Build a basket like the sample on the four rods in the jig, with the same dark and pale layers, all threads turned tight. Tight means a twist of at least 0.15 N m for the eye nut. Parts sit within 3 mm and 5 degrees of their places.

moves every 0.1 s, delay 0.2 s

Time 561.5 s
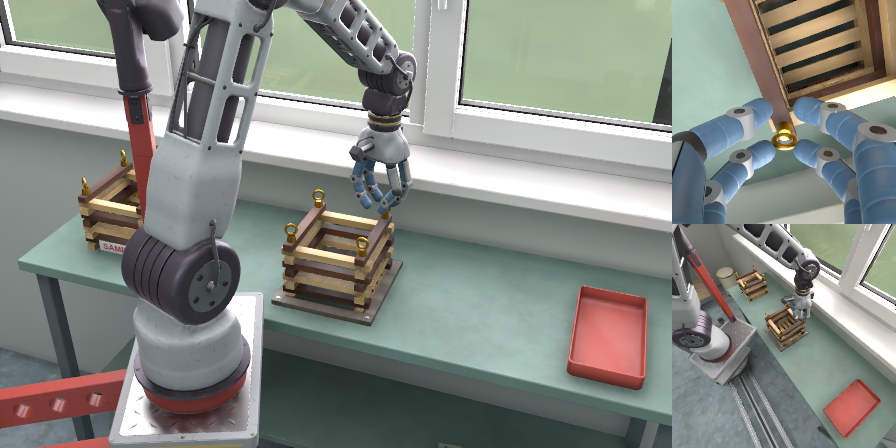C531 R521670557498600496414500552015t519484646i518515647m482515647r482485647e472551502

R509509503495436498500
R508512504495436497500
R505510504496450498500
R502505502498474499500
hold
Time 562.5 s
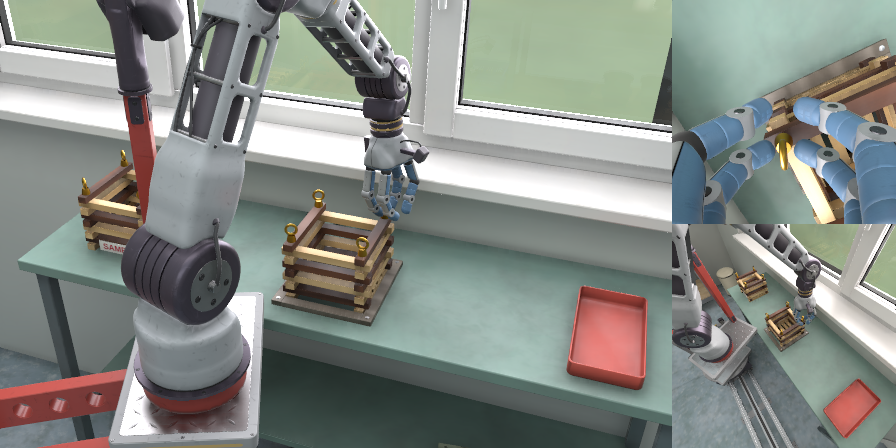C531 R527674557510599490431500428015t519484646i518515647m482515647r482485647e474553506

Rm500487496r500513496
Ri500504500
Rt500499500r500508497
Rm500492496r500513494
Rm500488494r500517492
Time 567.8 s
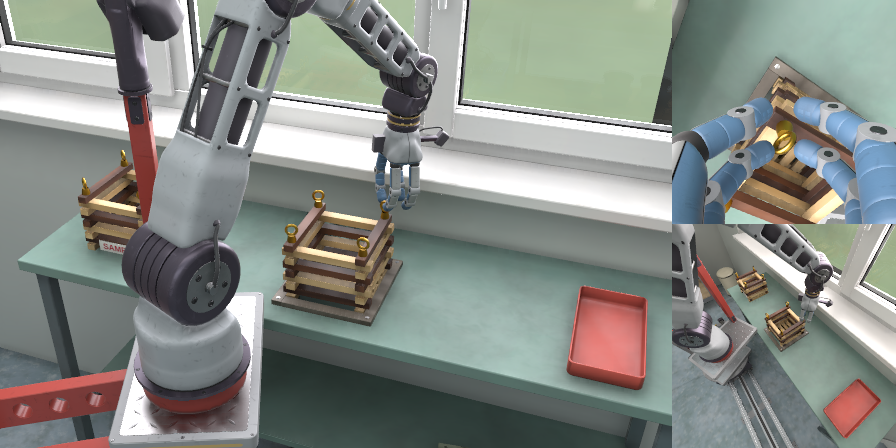C531 R527671562495600498538500407015t519485647i518515647m482515647r482484647e478555507

R492499505503437498500
R491500503502437499500
R490500501501436499500
R490500499501436500500
R490500497500437500500
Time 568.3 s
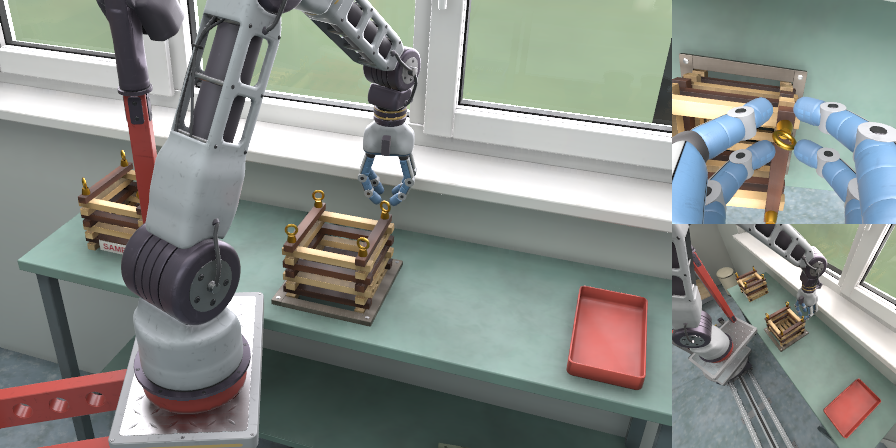C531 R524670565500600500600500493015t519485647i518515647m482515646r482485647e475553506

R491500495500437500500
R493500493500436499500
R495500492500436500500
R497500491500437500500
R499500490500437500500
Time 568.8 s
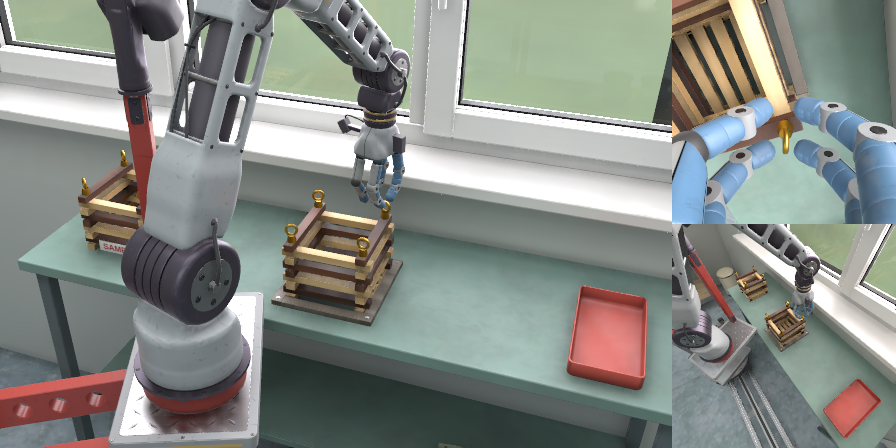C531 R519670563501600500550500586015t519485647i518515647m482515646r482485647e472551504

R501500490500436500500
R503500491500436501500
R505499492498436502500
R507499493497436502500
R508499495496436502500
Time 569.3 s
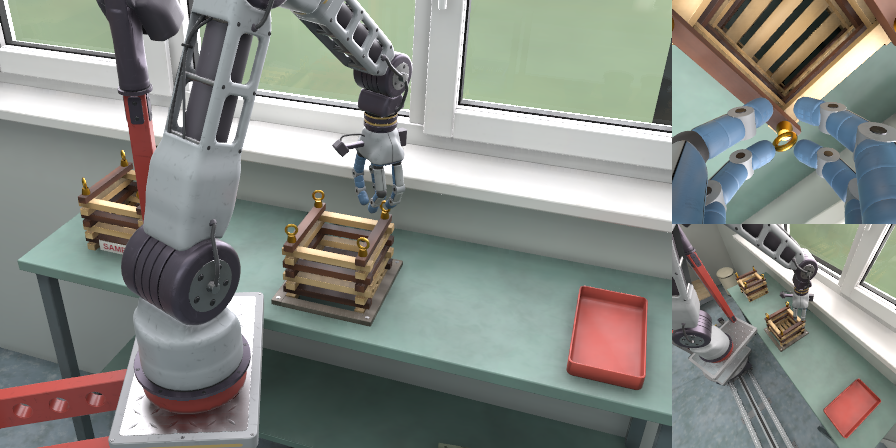C531 R520670558499600500445499584015t519485647i518515647m482515646r482485647e471550501

R509500497496437502500
R509503500495437500500
R509507502496437499500
R508511503496436498500
R507512504496440498500
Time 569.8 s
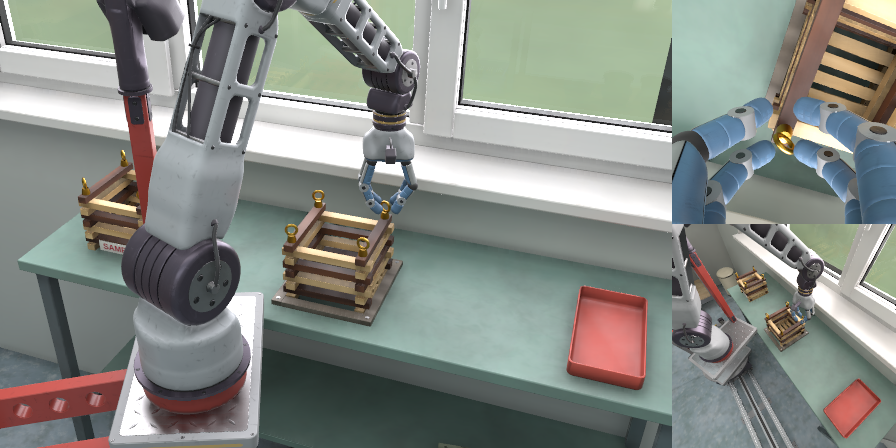C531 R524671556501600491401500488014t519485647i518515647m482515646r482485647e473552504

R504508503497461498500
R502503501499484499500
R500500500
hold
hold
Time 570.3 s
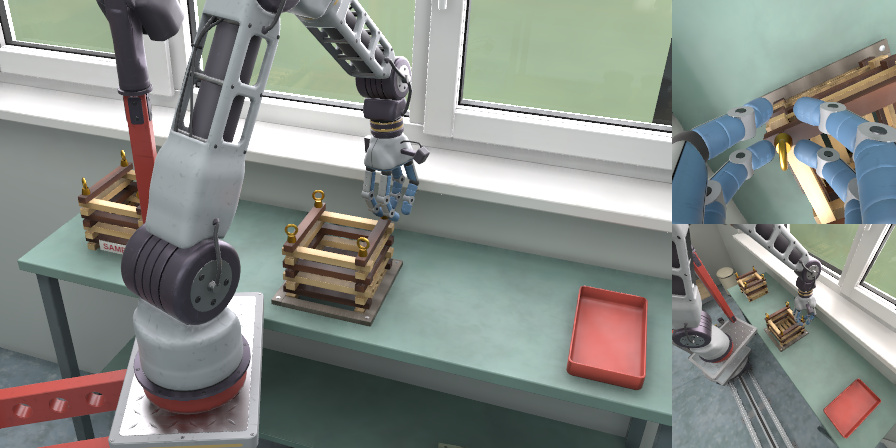C531 R527674557510599490431499427014t519485647i518515647m482515646r482485647e474553507

Rt500496500i500504500m500487497r500513497
hold
Ri500504500m500489497r500511497
Rm500495498r500509496
Rm500491496r500514493
Rm500487493r500517492
Rm500484492
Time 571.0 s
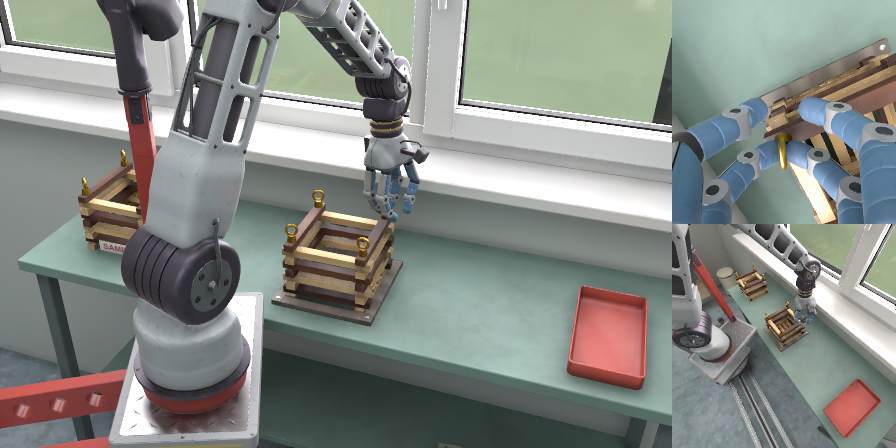C531 R527674557510599490431500428023t519481647i518519647m482507645r482491646e474553507

Rm500484491
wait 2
R497501498501525501500
R494501496503550502500
R492501496504563502500
R492501497504563501500
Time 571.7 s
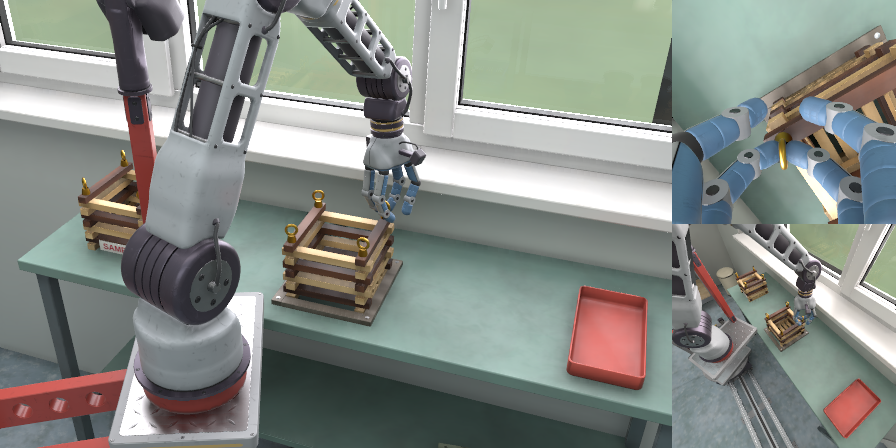C531 R526674557507599490417500444023t519481647i518520647m482507645r482491646e474553507

R491501500504563501500
R491501502505564500500
R492501504504564498500
R493501505503564498500
R494501508502563498500
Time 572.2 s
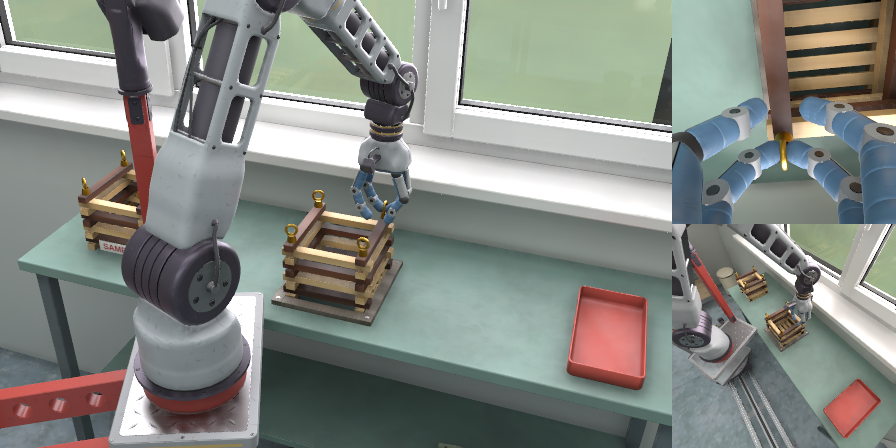C531 R521675557498600497413500550023t519481647i518520647m482508645r482492646e474552504

R496500509501563499500
R498500510500563499500
R500500510500564500500
R503500509500564500500
R505500509500564500500
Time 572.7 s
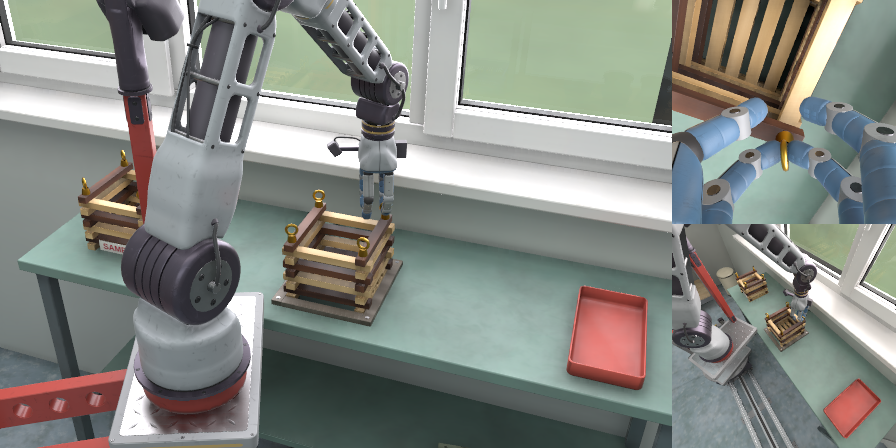C531 R519675561500600500505500600023t519481647i518520647m482508645r482492646e473552505

R506500507500564500500
R507500506501564500500
R508500504501564500500
R509501502500564501500
R510501500499564501500
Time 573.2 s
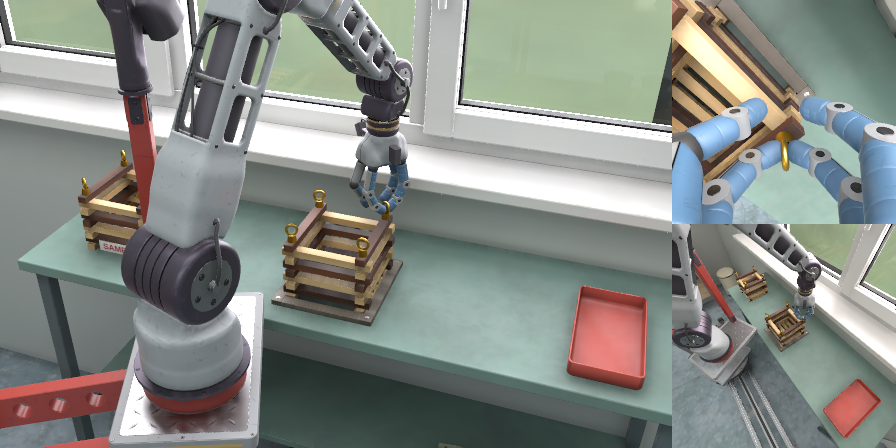C531 R522675565500600500592499539023t519481647i518520647m482508645r482492646e474553507

R509501497499564501500
R508501495498563501500
R507501493497563503500
R506501492497564504500
R504501490498564504500
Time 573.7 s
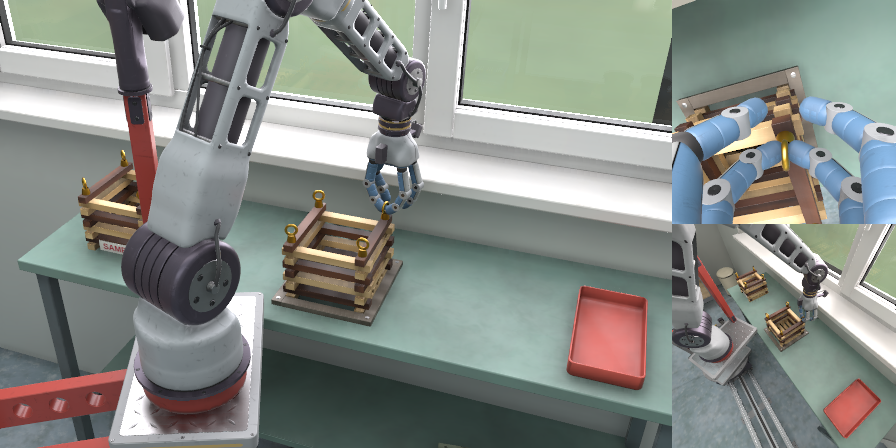C531 R527675564499600499576500435023t519481647i518520647m482509645r482493646e477555508

R502501489499564505500
R500501488499564505500
R497501488500564505500
R495501490501560504500
R496501494501539503500
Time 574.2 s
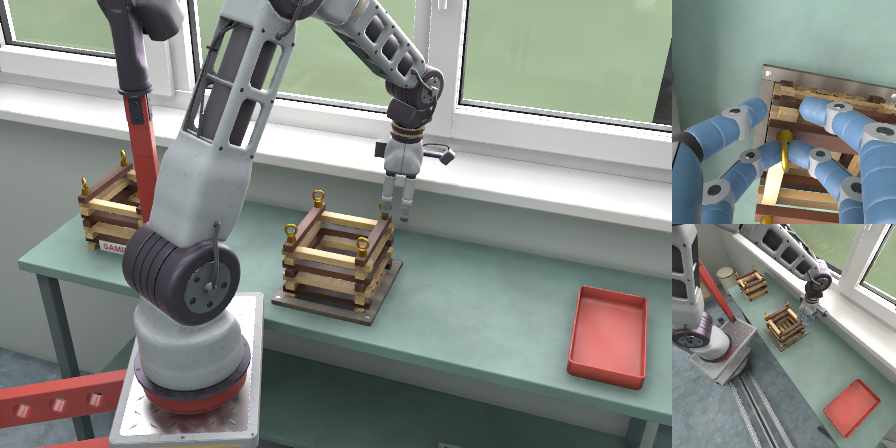C531 R528675559491600502475500403023t519481647i518520647m482509645r482493646e481555506

hold
R499500500
R499500500500500500500
hold
hold
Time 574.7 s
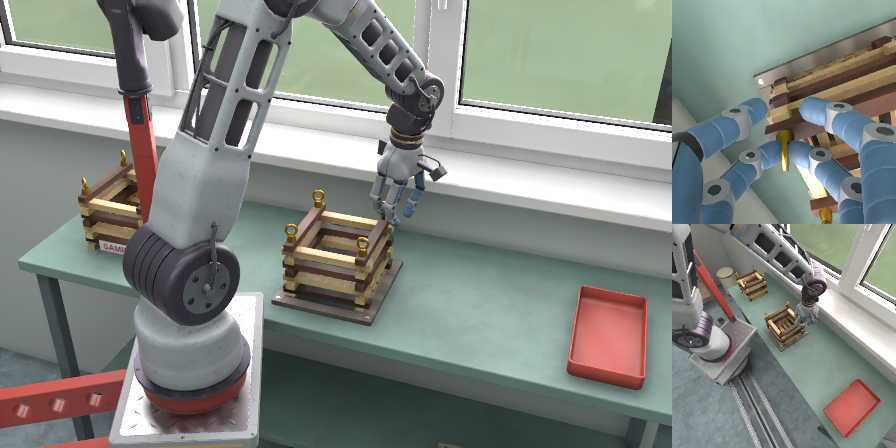C531 R527676557491599508435500424023t519481647i518520647m482509645r482493646e479554503

Rt500504500i500496500m500503501r500498501
R499499501500496500500m500507501r500492501
R500498504500477501500i500496500m500508502r500490501
R503496507501457501500m500506501
R503494509501446501500m500502500r500497500
R502492509501443501500
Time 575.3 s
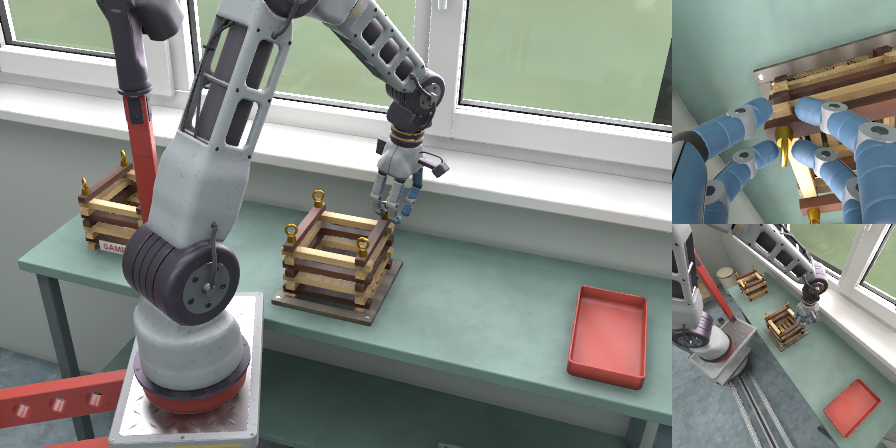C531 R527675558489599506450500413015t519485647i518516647m482514647r482486647e480554504

R500492510500443501500r500501500
R498493510500443501500r500501500
R495495509499443501500
R494498508499443501500
R493499507499444501500
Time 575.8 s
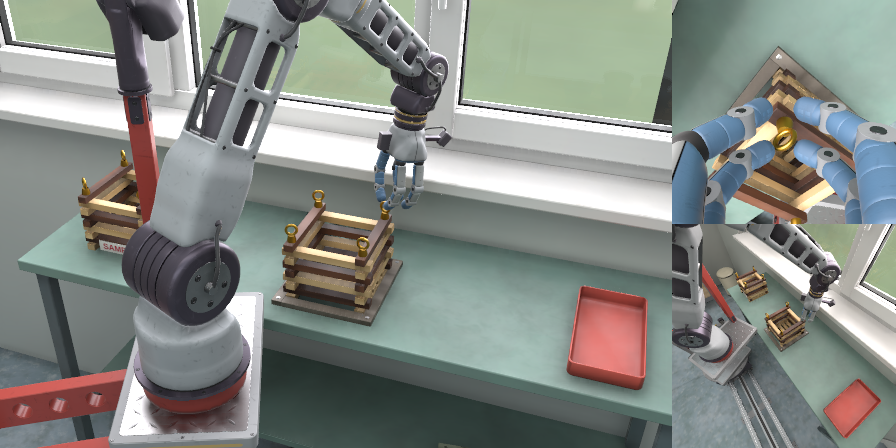C531 R527671563487599493545500411015t519485647i518515647m482515646r482485647e482557509

R492500506499444501500
R490501504499444500500
R489501501499443500500
R490503499498443499500
R490507498498444499500
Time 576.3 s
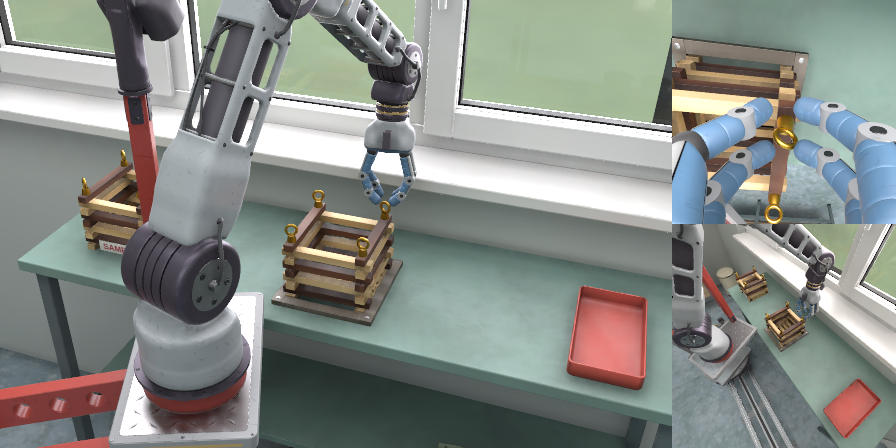C531 R524671565498598482599500489015t519485647i518515647m482515646r482485647e478557514

R491512496499444499500
R492512494499447499500
R495509495499465499500
hold
R500500500
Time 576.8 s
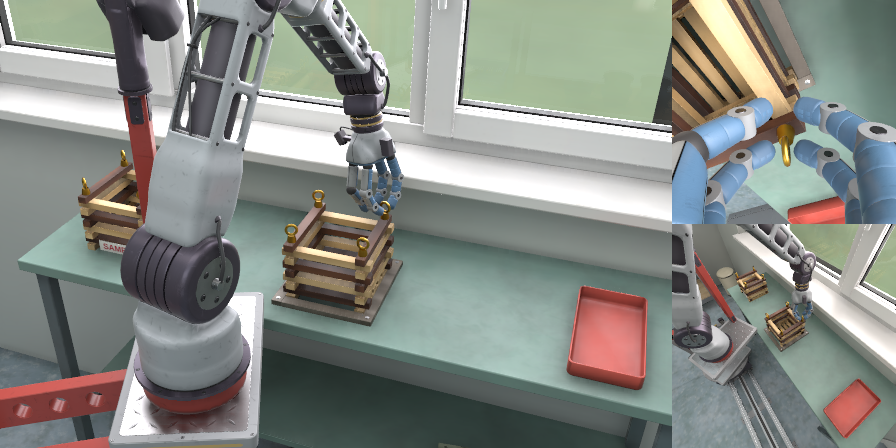C531 R520676564516598486566500575015t519485647i518515647m482515646r482485647e471554511

hold
hold
Rt500496500i500504500m500487497r500513497
hold
Ri500504500m500489497r500511497
Rm500491496r500505498
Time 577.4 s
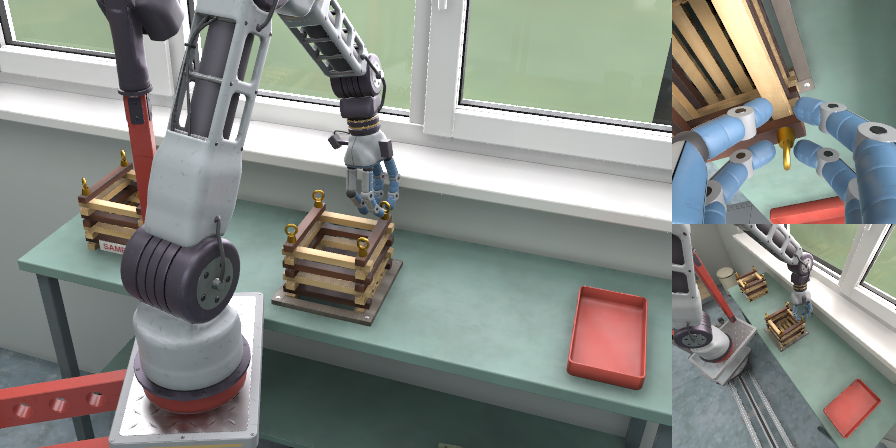C531 R520676563517598487562500578015t519485647i518515647m482515646r482485647e470554511

Rm500485493r500509496
Rm500483492r500512493
Rr500515492
Rr500516491
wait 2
R503501503500523501500
R507501505500546501500
R510501506500559501500
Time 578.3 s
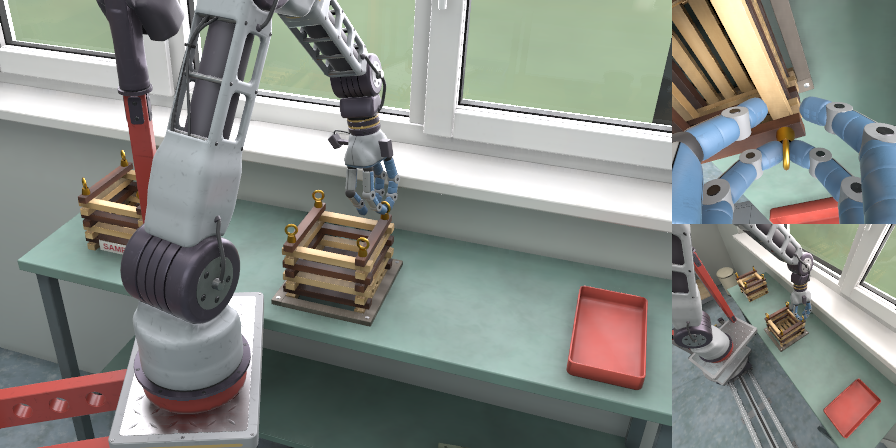C531 R520676564517598487564500577023t519481647i518520647m482509646r482494645e470554511

R510501503500560500500m500489495r500503499
R511501501500560500500m500485492r500505498
R511501499500560501500m500483492r500506498
R510501496500560501500r500508497
R509501495500560501500m500483492r500510496
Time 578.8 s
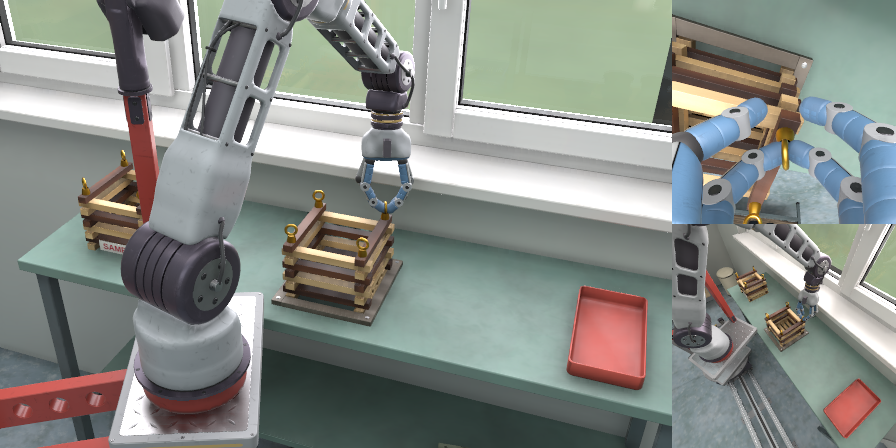C531 R524676565498598480599500487023t519481647i518520647m482508646r482495644e478559517

R507501493499560500500r500513494
R506501491500560501500
R504501490500560500500
R502501489500560500500
R500501489500560500500m500493496r500503498
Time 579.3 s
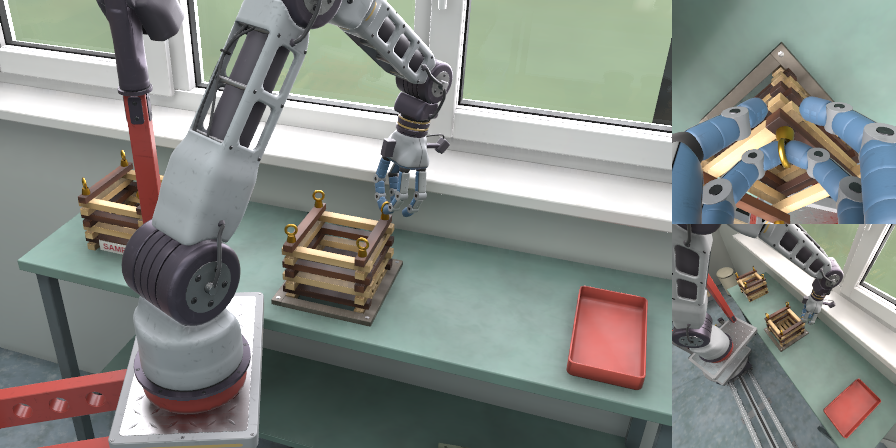C531 R528676562481598492539500408023t519481647i518520647m482507645r482495645e485560513

R498501489500560501500m500489494
R495501490500560501500m500486492r500504498
R495501492500556500500m500484491r500508496
R496500495500537500500r500512494
R499500499500516500500r500516492
